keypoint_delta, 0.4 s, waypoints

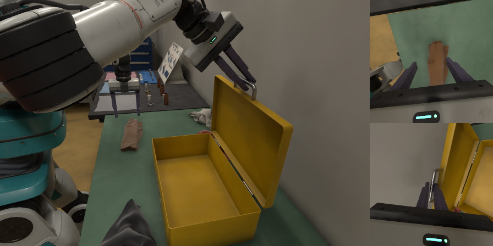R 162 156 530, 70 69 17, -67 73 -16, 14. L -261 438 919, 0 100 0, 97 0 24, 90. Base. Camera 511, 1 46 89, 100 -3 0

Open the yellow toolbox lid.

R511501503500499499501499499 B500500500
